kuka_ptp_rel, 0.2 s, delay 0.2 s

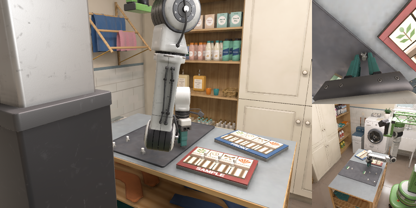R joints 37 -8 -65 111 -8 -108 -115, 638 136 31, 0 0 -100, -63 -77 0, 25. Torso joints 600. Base. Camera -271 -338 472, 80 55 -24, 56 -83 -2

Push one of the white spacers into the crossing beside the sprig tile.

GRIP(7.0)
